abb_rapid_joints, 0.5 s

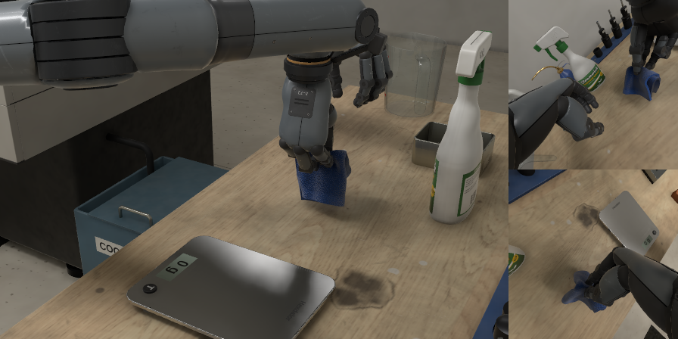R joints 88 63 -88 74 -77 84 -25, 631 -202 94, 35 45 -82, -49 -65 -58, 2, tips 17 31 124, 24 50 125, 6 49 123, -14 42 56. L joints 84 18 -53 51 79 -67 -10, 721 -65 136, -3 2 -100, -57 82 3, 30, tips 17 -23 124, 26 -70 125, 6 -70 125, -15 -70 121. Torso joints 621. Camera 323 -1056 536, 21 87 -45, 97 -24 -1
T_ROB_R: MoveAbsJ [88.1,62.6,-87.7,73.8,-77.4,83.9,-25.1], vmax, fine, tool0;
T_ROB_R: g_MoveTo 1.9;
T_ROB_R: Set_thumb [16.6,31.0,124.3];
T_ROB_R: Set_index [23.7,49.6,124.7];
T_ROB_R: Set_middle [5.6,49.1,123.3];
T_ROB_R: Set_ring [-13.5,42.4,56.3];
T_ROB_L: MoveAbsJ [83.5,18.1,-52.6,50.9,79.5,-66.8,-10.4], vmax, fine, tool0;
T_ROB_L: g_MoveTo 29.8;
T_ROB_L: Set_thumb [16.8,-23.5,123.7];
T_ROB_L: Set_index [25.6,-69.9,124.6];
T_ROB_L: Set_middle [5.6,-69.7,124.7];
T_ROB_L: Set_ring [-14.6,-69.8,120.8];
Set_torso [621.2];

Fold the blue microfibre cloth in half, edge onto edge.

T_ROB_R: MoveAbsJ [86.1,63.7,-88.1,75.4,-78.2,81.7,-25.1], vmax, fine, tool0;
T_ROB_R: g_MoveTo 0.0;
T_ROB_R: Set_thumb [22.6,73.9,103.2];
T_ROB_R: Set_index [21.7,29.0,114.7];
T_ROB_R: Set_middle [5.6,34.1,113.7];
T_ROB_R: Set_ring [-13.4,42.3,56.5];
T_ROB_L: MoveAbsJ [83.5,18.1,-52.7,50.9,79.4,-66.8,-10.3], vmax, fine, tool0;
T_ROB_L: Set_thumb [16.8,-24.0,123.5];
T_ROB_L: Set_index [25.5,-70.0,124.6];
T_ROB_L: Set_middle [5.6,-69.8,124.7];
T_ROB_L: Set_ring [-14.3,-69.9,120.8];
